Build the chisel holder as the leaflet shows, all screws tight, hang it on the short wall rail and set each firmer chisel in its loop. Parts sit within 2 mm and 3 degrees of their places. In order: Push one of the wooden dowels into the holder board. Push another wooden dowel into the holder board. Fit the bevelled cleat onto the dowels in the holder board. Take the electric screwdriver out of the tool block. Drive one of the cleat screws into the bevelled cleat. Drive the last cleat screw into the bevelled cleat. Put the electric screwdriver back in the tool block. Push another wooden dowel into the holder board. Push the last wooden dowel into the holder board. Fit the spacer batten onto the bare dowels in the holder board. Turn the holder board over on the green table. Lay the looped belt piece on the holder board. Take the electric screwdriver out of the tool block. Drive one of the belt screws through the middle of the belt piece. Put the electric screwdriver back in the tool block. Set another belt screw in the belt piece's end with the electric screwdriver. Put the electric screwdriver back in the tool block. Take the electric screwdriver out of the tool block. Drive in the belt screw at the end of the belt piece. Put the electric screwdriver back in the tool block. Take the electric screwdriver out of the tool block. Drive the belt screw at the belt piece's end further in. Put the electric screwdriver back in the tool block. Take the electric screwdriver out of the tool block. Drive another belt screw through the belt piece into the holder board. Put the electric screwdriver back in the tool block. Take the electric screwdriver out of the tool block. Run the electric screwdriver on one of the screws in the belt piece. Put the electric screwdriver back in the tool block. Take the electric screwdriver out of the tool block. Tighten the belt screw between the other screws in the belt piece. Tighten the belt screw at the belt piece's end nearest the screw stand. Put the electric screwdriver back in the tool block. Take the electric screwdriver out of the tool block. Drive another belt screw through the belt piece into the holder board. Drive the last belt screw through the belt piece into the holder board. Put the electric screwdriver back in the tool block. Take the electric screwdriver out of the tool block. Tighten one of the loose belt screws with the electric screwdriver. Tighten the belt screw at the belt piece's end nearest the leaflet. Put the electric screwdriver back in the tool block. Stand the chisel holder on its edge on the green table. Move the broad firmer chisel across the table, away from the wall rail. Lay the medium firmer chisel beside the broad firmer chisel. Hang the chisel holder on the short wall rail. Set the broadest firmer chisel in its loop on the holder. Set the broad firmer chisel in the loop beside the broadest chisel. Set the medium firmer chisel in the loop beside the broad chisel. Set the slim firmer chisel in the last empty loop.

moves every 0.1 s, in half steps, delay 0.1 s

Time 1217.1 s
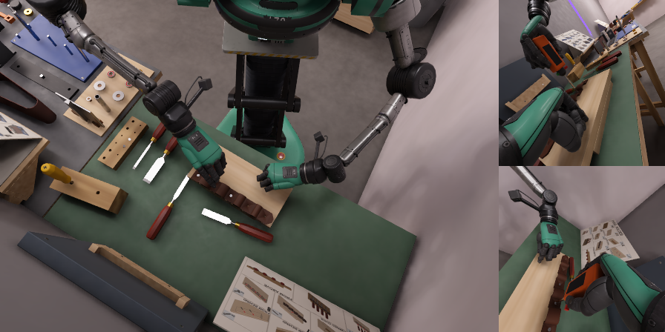C570 R489679314508599486571484432033t524514624i521562627m504562630r487572621l472592608e403624390 L525714317459591500591541502000t521456581i518452625m506456574r490460566l478461560e622666373

R497506495502500500500 L499502496
hold
hold
hold
R494520501502502500500m500488496
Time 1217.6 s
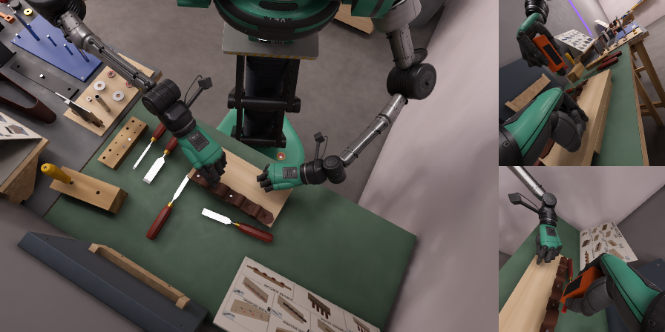C570 R490676313509599486572484432033t524511624i521558627m505559629r487572621l472592608e403623390 L525714316459591500591541502000t521456581i518452625m506456574r490460566l478461560e622666373

R495522497
R497520495m500489496
hold
R497520497m501489495
R494518499i500492498m501490496
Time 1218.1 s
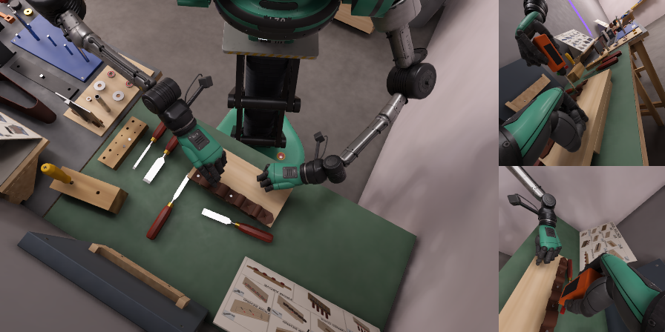C570 R490676314509599485572484432033t524508624i521556626m504556629r487572621l472592608e403623389 L525714317459591500591541502000t521456581i518452625m506456574r490460566l478461560e622666373

R497516497
R497516497m500490496
R497514497
R491512496502502500500 L499496498
R485510493500504498500 L499486498
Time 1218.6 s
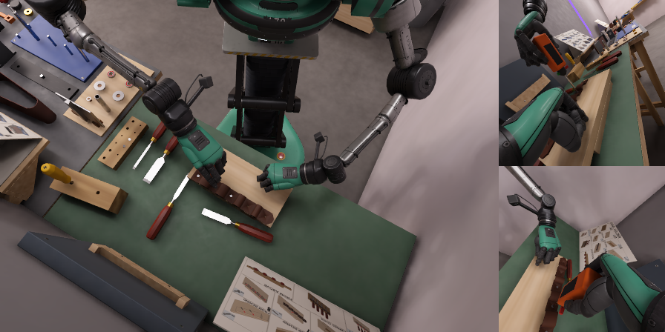C570 R490675313509599485572484432032t524508624i521555627m505555628r487572621l472592608e403623389 L525714317459591500591541502000t521456581i518452625m506456574r490460566l478461560e622666373

R485500493 L502468484499500504500
R491492496 L509452463500500510500
R496492499m500490496 L512442449499500514500
Rt498515499i499492497 L510440447498500516500
L508456465499500512500
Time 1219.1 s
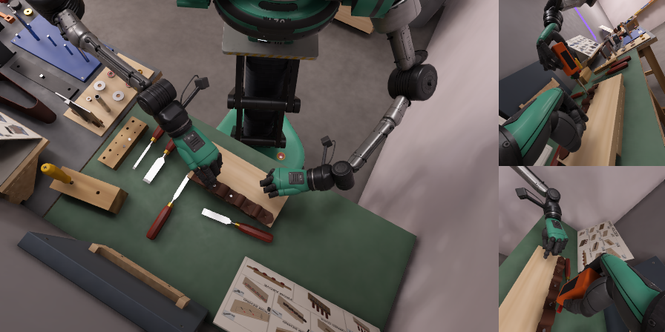C570 R488675312510598485570483431033t526508624i521557627m505556629r487572621l473592608e402623391 L526703309453588499588547501000t521456581i518452625m506456574r490460566l478461560e622664371

R500496502t497515499 L503480486
hold
hold
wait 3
R500498502501500502500
hold
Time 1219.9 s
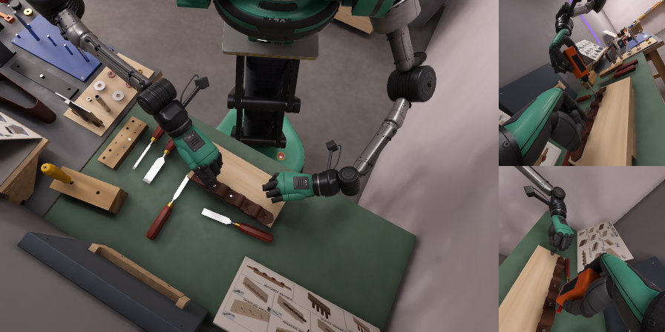C570 R488674312510598485570483431036t526506624i521557627m504556630r487572621l473592608e402623391 L526699305450586499586550501000t521456581i518452625m506456574r490460566l478461560e621664370

R500498500502500500500
hold
L500500502
R500498502
R500496502
R500492502
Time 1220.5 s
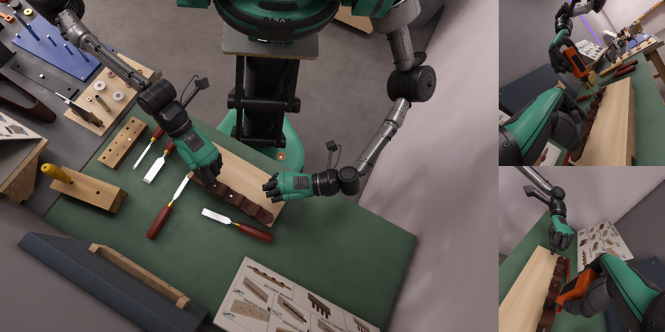C570 R488675312509598486570483431036t526506624i521557627m504556630r487572621l473592608e402623391 L526700306450586499586550501000t521456581i518452625m506456574r490460566l478461560e621664370

R500482502
R500468502
R500462502
R500474502
hold
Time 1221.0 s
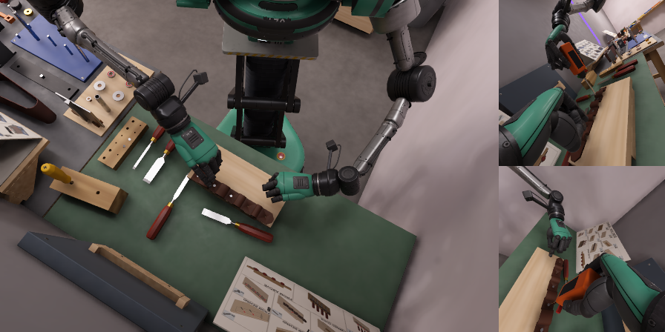C570 R488669312509599486570484431036t526506624i521557627m504556630r487572621l473592608e402621391 L526700306450586499586550501000t521456581i518452625m506456574r490460566l478461560e621664370

hold
hold
hold
R480480497
R455464492502500500500
R421466486
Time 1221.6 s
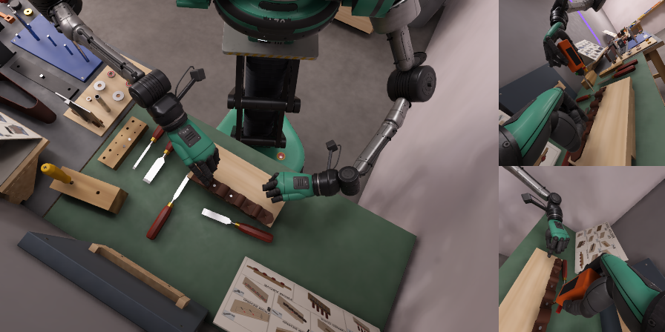C570 R485666312509599486570484431036t526506624i521557627m504556630r487572621l473592608e402621392 L526700306450586499586550501000t521456581i518452625m506456574r490460566l478461560e621664370

R399484483504498501500
R387494482
R388494480504500501500
R387494482504500501500
R387494482503500503500 L502500500
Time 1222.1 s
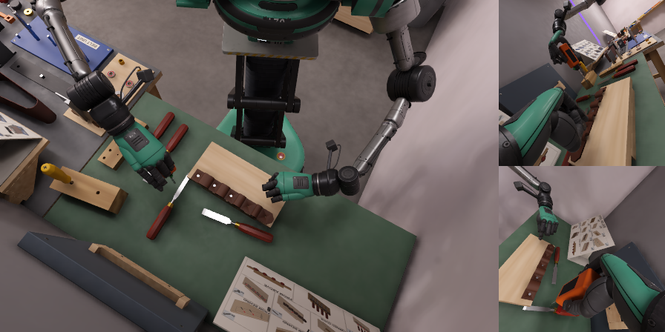C570 R458663308509599489571486431036t526506624i521557627m504556630r487572621l473592608e399617403 L526700306450586499586550501000t521456581i518452625m506456574r490460566l478461560e621664370

R388494480503500503500
R390496481506500501500
R390496481
R388496480503498503500
R388494480503498503500
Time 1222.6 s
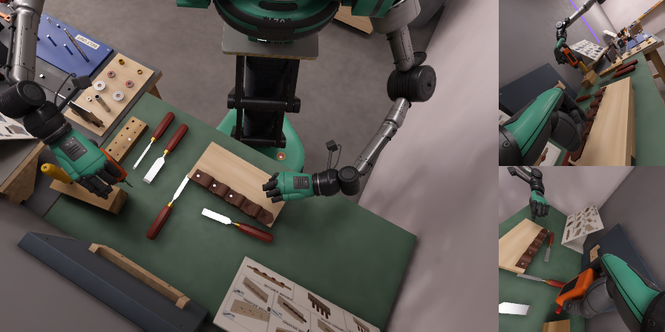C570 R429662303508599492571489431036t526506624i521557627m504556630r487572621l473592608e399616405 L526700306450586499586550501000t521456581i518452625m506456574r490460566l478461560e621664370

R391496481503500503500
R413510486504500501500e505502468
R440522492
R470516497
R492506500
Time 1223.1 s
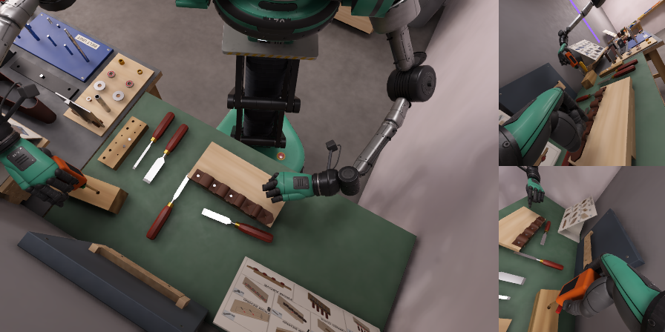C570 R406665299508600495572490431036t526506624i521557627m504556629r487572621l473592608e400618398 L526700306450586499586550501000t521456581i518452625m506456574r490460566l478461560e621664370

hold
R502496500
hold
hold
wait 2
R502496500
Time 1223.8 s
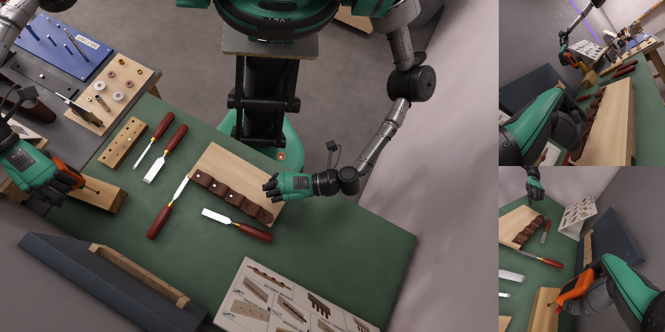C570 R406665299508600495572491431036t526506624i521557627m504556629r487572621l473592608e400618397 L526700306450586499586550501000t521456581i518452625m506456574r490460566l478461560e621664370

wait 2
R502502500
R502508499
R500514498
R500514500
R501512502
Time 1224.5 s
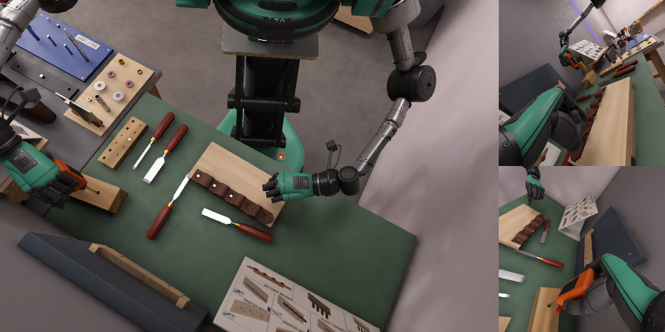C570 R406667299508600495572491431036t526506624i521557627m504556629r487572621l473592608e400618397 L526700306450586499586550501000t521456581i518452625m506456574r490460566l478461560e621664370

R501512502
hold
hold
hold
R500520500
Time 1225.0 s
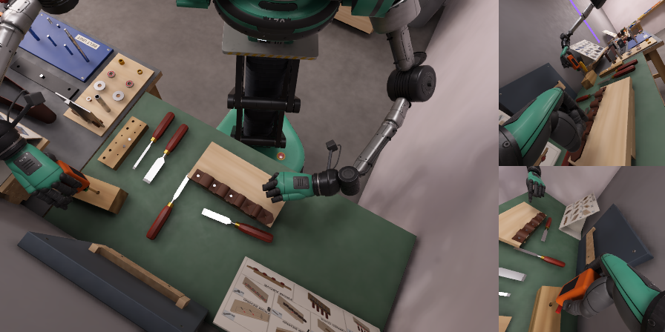C570 R406670299508600495572491431036t526506624i521557627m504556629r487572621l473592608e400619397 L526700306450586499586550501000t521456581i518452625m506456574r490460566l478461560e621664370

R500542502
R501554502
R500548502
R500534502
R500516502
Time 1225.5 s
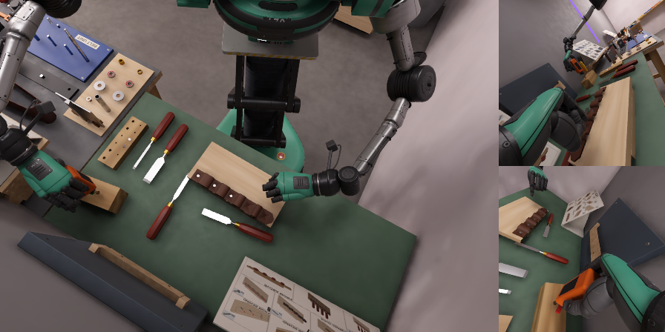C570 R406680299508600495572491431036t526506624i521557627m504556629r487572621l473592608e401621396 L526700306450586499586550501000t521456581i518452625m506456574r490460566l478461560e621664370

R502506500
R502506500
hold
hold
R500500502t498513500i500493498m500492497
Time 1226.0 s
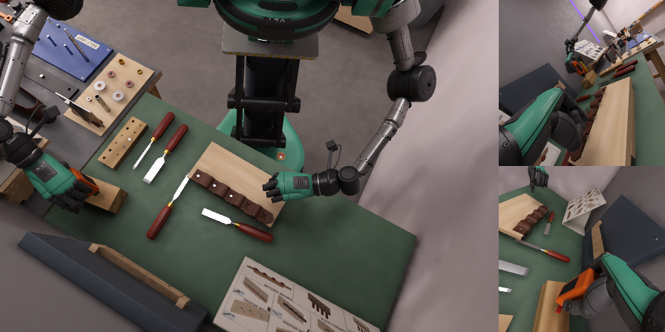C570 R406684299508600495572491431036t526505624i521557627m504556630r487572621l473592608e401622395 L526700306450586499586550501000t521456581i518452625m506456574r490460566l478461560e621664370

Rt499504500i500498499m500497499
Rt500499500i500501500m500501500
Rt500499500i500501500r500502500l500501499
Rt500499500i500502500m501502500r500503500l500502499
Rt500498500i500502500m501502500r500503500l500504499
Rt498495500i499506499m501506498r500506500l500505498
Rt494492500i499515499m500513497r500510500l500507497
Rt492501500i500511499m499509497r500502500l500501500
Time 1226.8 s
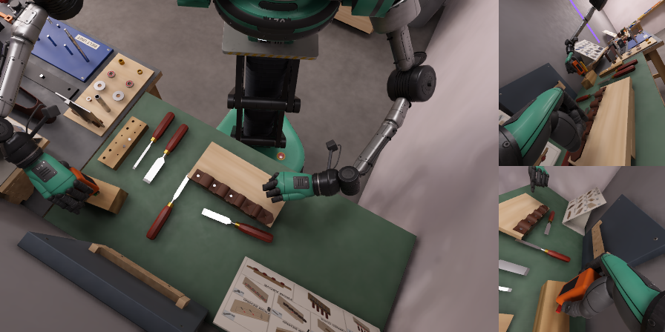C570 R406684299508600495572491431044t526501624i521561627m505560629r487576621l472595607e401622395 L526700306450586499586550501000t521456581i518452625m506456574r490460566l478461560e621664370

R500500502t492499500i500513499m499513498r500504500l499504498
R495500505t495495500i500513499m499516498r500508500l500506497
R492500506t497488499i500516500m500517500r500515500l500507496
R492500506i500514500m500516500r500513500
R494500507r500506500
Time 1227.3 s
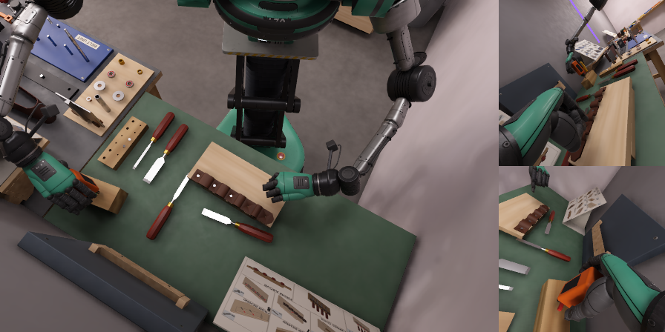C570 R405684300508600495572491431076t516492624i521584625m504583626r487590622l472603603e401622396 L526700306450586499586550501000t521456581i518452625m506456574r490460566l478461560e621664370

R494500507i500503500r500501500
R494500507t500502501r500497500
R494500507t500503501l500499501
R495500505t500504501
Rt500504501
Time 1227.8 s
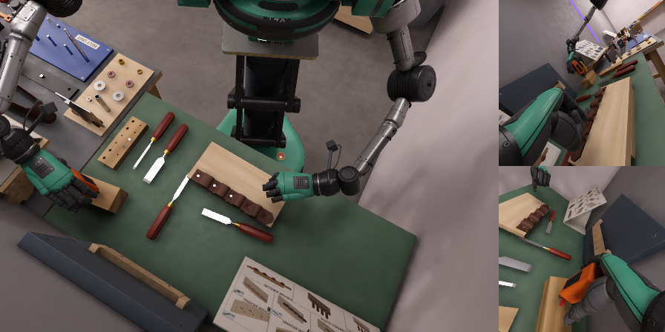C570 R403684302508600495572491431088t515490624i521592626m504593626r487594622l472605602e401622397 L526700306450586499586550501000t521456581i518452625m506456574r490460566l478461560e621664370

Rt500504501l500498501
Rt500504500l500498501
Rt500505500l500497502
Rt500504500l500497502
Rt499504500l500497502
Rl500497502
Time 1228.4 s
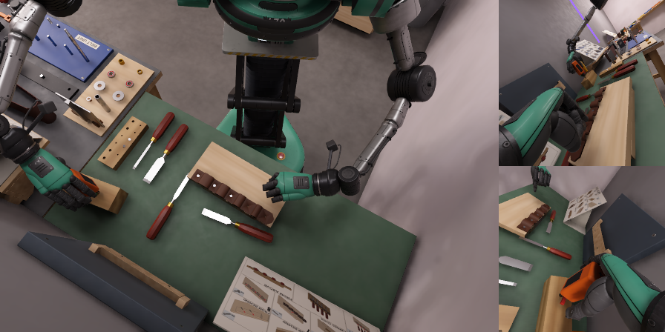C570 R403684302508600495572491431079t516498625i521592626m504593626r487593622l472600605e400622397 L526700306450586499586550501000t521456581i518452625m506456574r490460566l478461560e621664370

R500494500l500497502
R502460500l500496502
R504422501500500502500
R526418504494502509500
R556442507486504517500
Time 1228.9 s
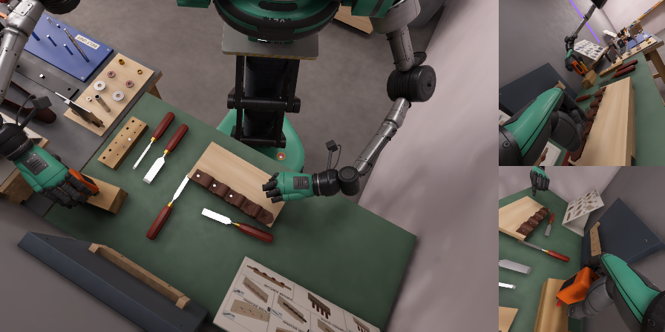C570 R403676302507600495572491431076t515501625i521592626m504593626r487593622l472595607e400620399 L526700306450586499586550501000t521456581i518452625m506456574r490460566l478461560e621664370

R578484508480504524500
R588516508478504526500
R595540508477504528500
R595546506477504528500
R593544505478502526500
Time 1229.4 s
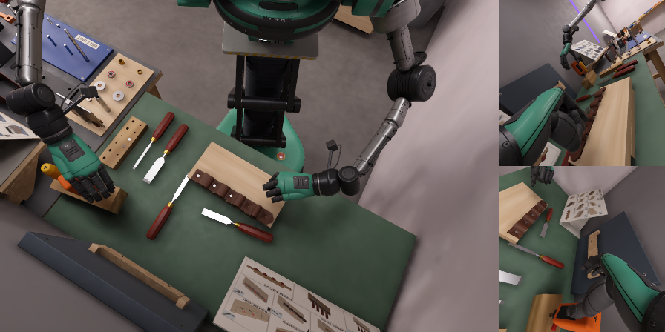C570 R422673303485597479570495429077t515501625i521592626m504593626r487593622l472594607e398615410 L526700306450586499586550501000t521456581i518452625m506456574r490460566l478461560e621664370

R589538506478502524500
R586538508480502524500
R585540505480504526500
R585542505477504528500e511536445
R589542504475504527500
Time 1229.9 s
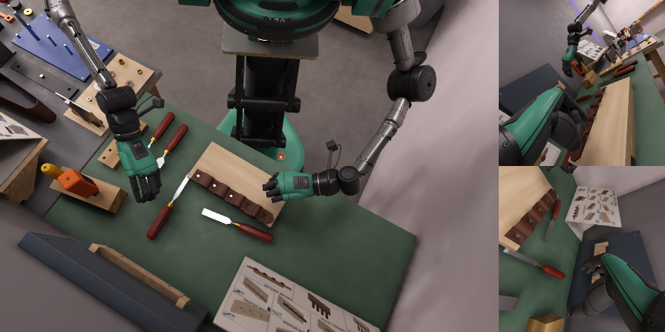C570 R444684304463585463569498428076t515501625i521592626m504593626r487593622l472594607e399620405 L526700306450586499586550501000t521456581i518452625m506456574r490460566l478461560e621664370

R592542503475504527500
R593546505475504527500
R593546505475504529500
R591546505475504529500
R576550501480504526500e571578432
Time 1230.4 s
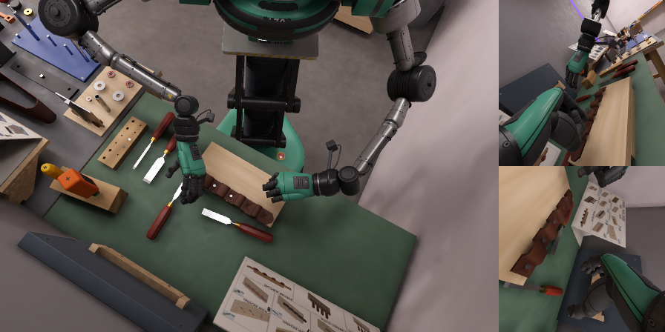C570 R467695304443564449567499426076t515501625i521592626m504593626r487593622l472594607e407637386 L526700306450586499586550501000t521456581i518452625m506456574r490460566l478461560e621664370

R547560492486502517500e558556454
R522554487491502510500
R506532493
hold
hold
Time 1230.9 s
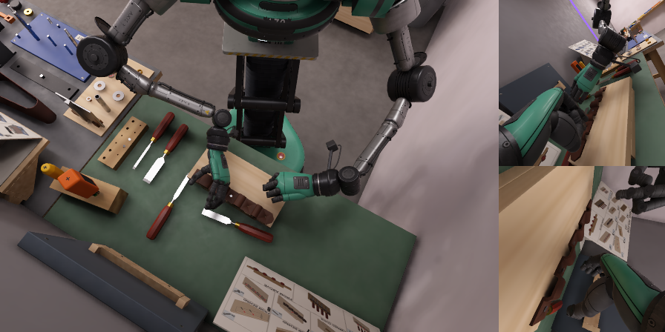C570 R478707303434550444565500424077t515501625i521592626m504593626r487593622l472594607e420651376 L526700306450586499586550501000t521456581i518452625m506456574r490460566l478461560e621664370

hold
hold
hold
hold
R499500498
hold
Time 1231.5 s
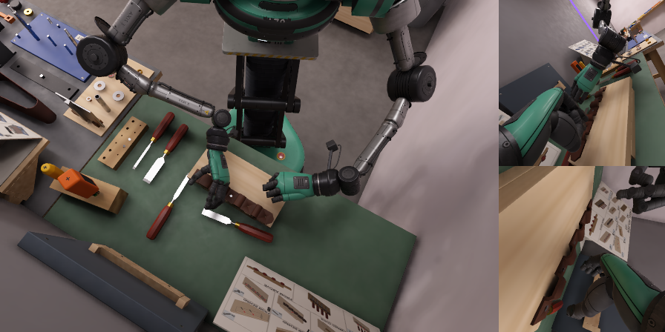C570 R478707303434550444565500424077t515501625i521592626m504593626r487593622l472594607e420650376 L526700306450586499586550501000t521456581i518452625m506456574r490460566l478461560e621664370

hold
hold
R498454508502500499500t500499500r500499500l500499500
R493410513505500495500t501505500i500497500m500498499
R475388511509500488500t500500499i500499500m500499500r500499500
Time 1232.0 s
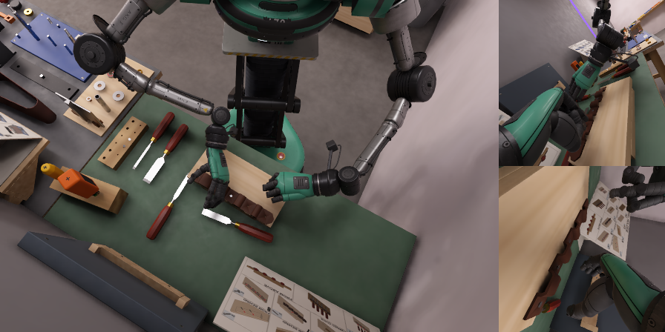C570 R478701303435551444565500424077t515501625i521592626m504593626r487593622l472593608e419649376 L526700306450586499586550501000t521456581i518452625m506456574r490460566l478461560e621664370

R454392504514500483500t500504500i500498500m500499500
R439396498519500480500t500499500i500501500e441412550
R431402494521500478500e445408559
R422412490524500475500
R413426486525500471500
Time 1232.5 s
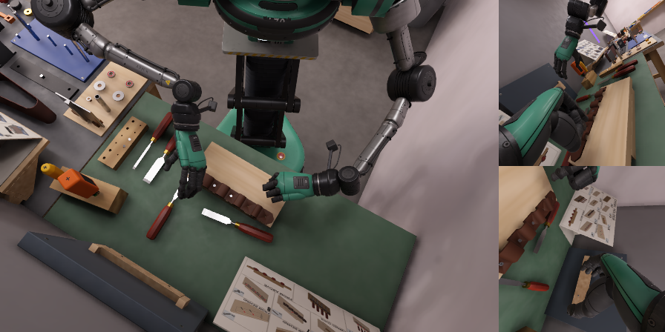C570 R465675304445569453566501425073t515503625i521591626m504591625r487592622l472593607e405630387 L526700306450586499586550501000t521456581i518452625m506456574r490460566l478461560e621664370

R406444482526500469500
R402460479526500469500
R401474477528500469500
R401484475528500469500
R403492476528500469500
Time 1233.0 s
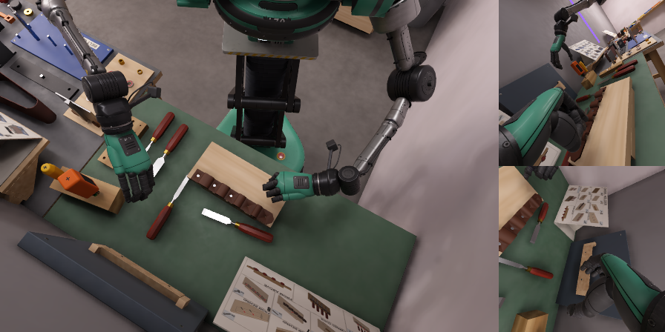C570 R441665300467590472566501425074t515503625i521591626m504591625r487592622l472593607e399617403 L526700306450586499586550501000t521456581i518452625m506456574r490460566l478461560e621664370

R403492477526500469500
R406490480526500469500
R411486486525500471500
R415486503522500474500
R419490520519500480500
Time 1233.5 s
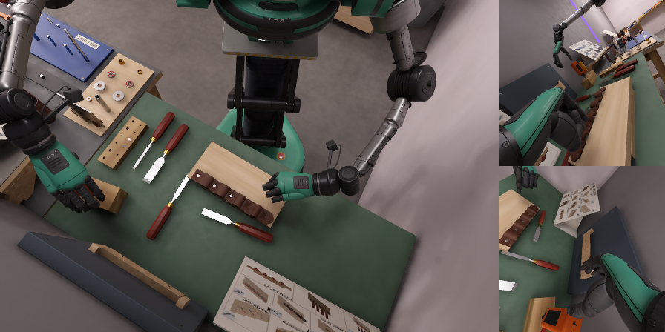C570 R417662296493600493567500425074t515503625i521591626m504591625r487592622l472593607e400618399 L526700306450586499586550501000t521456581i518452625m506456574r490460566l478461560e621664370

R431510531511500488500
R446530531
R469528519
hold
hold
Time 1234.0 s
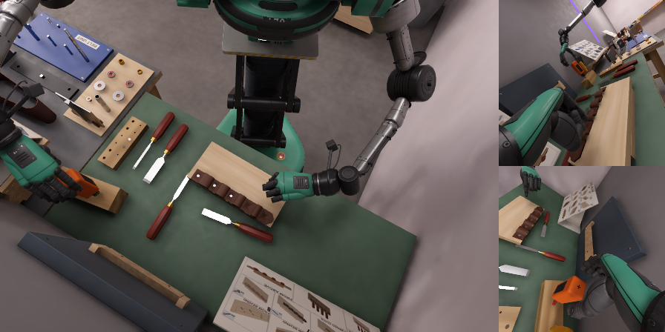C570 R404666302501600500567499426074t515503625i521591626m504591625r487592622l472593607e400618400 L526700306450586499586550501000t521456581i518452625m506456574r490460566l478461560e621664370

hold
hold
hold
R500526502
R500550502
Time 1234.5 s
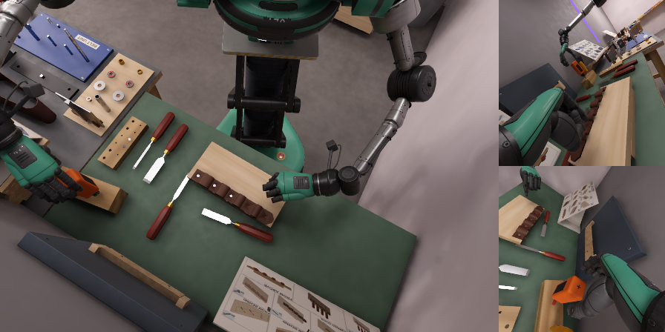C570 R404666302500600500567500425074t515503625i521591626m504591625r487592622l472593607e400618400 L526700306450586499586550501000t521456581i518452625m506456574r490460566l478461560e621664370

R500562502
R498558500500500498500
R500558500
R500556500
R500544502
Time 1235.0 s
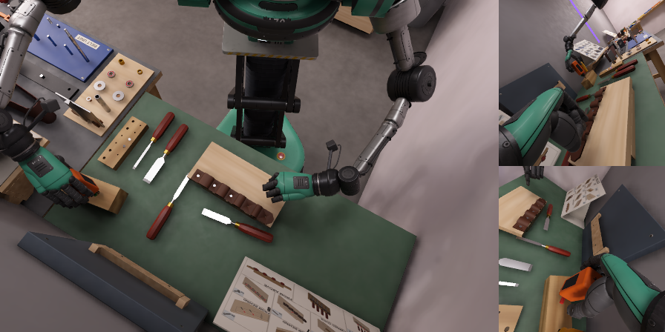C570 R404682302501600501567500425074t515503625i521591626m504591625r487592622l472593607e400621399 L526700306450586499586550501000t521456581i518452625m506456574r490460566l478461560e621664370

R500532502
R502516500
hold
hold
hold
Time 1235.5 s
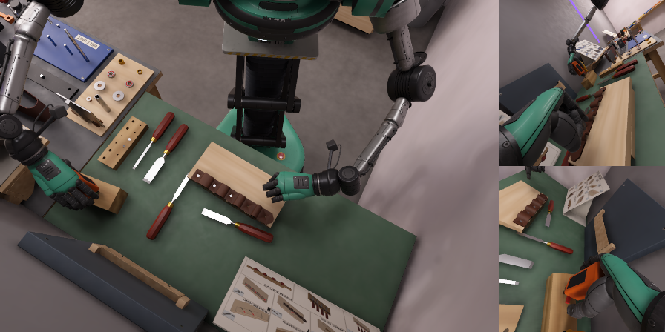C570 R404687302501600500567499425074t515503625i521591626m504591625r487592622l472593607e400623398 L527700306450586499586550501000t521456581i518452625m506456574r490460566l478461560e621664370

hold
Rt509499500l501498501
hold
Rt508499500
Rt503499500
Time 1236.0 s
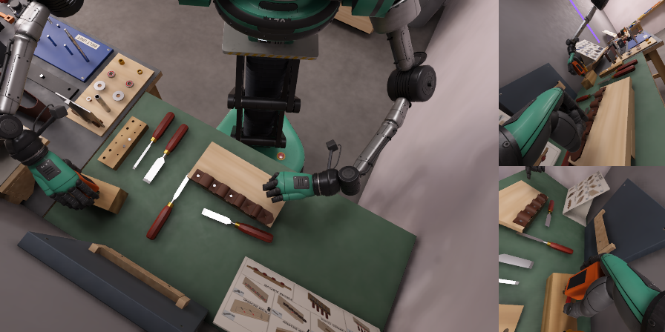C570 R404687302501600500567499426075t523502625i521591626m504591625r487592622l473592608e400623398 L527700306450586499586550501000t521456581i518452625m506456574r490460566l478461560e621664370

Rt499500500
Rt497500500
hold
Rt498500500
R500502500
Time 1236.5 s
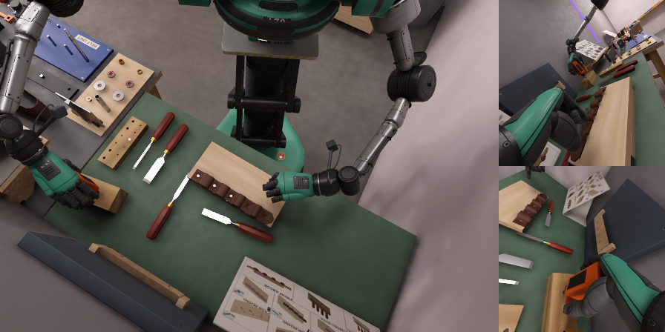C570 R404687302501600500567499425075t522501625i521591626m504591625r487592622l473591608e400623398 L526700306450586499586550501000t521456581i518452625m506456574r490460566l478461560e621664370

hold
Rt501500500
Rt502500500
Rt503500500
Rt503500500
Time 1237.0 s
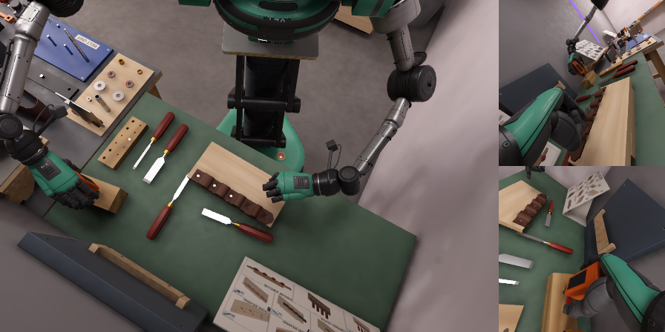C570 R404687302501600500567499425075t523501625i521591626m504591625r487592622l473591608e400623398 L526700306450586499586550501000t521456581i518452625m506456574r490460566l478461560e621664370

hold
hold
Rt499500500
Rt497500500
Rt496500500
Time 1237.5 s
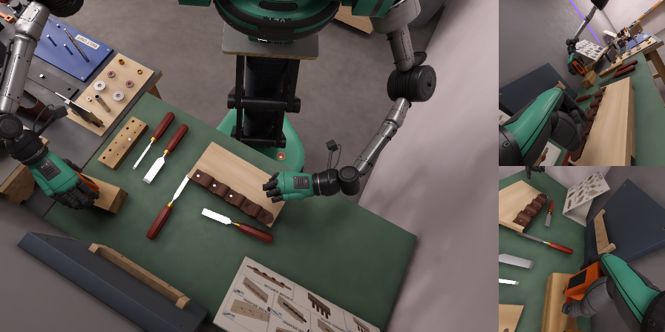C570 R404687302501600500567499425075t524501625i521591626m504591625r487592622l473591608e400623398 L526700306450586499586550501000t521456581i518452625m506456574r490460566l478461560e621664370

Rt496501500
hold
hold
Rt502500500
Rt504499500
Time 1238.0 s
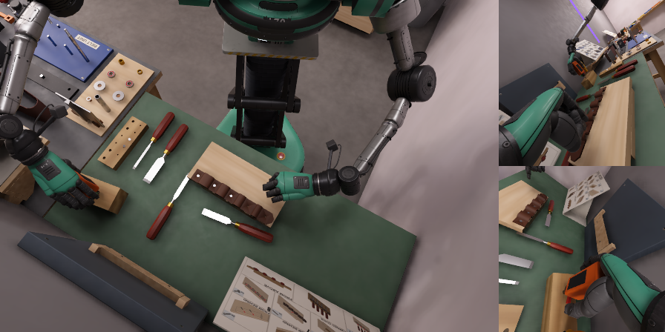C570 R404687302501600500567499426074t520502625i521591626m504591625r487592622l473591608e400623398 L526700306450586499586550501000t521456581i518452625m506456574r490460566l478461560e621664370

Rt505499500
Rt505499500
hold
Rt500501500
Rt497501500
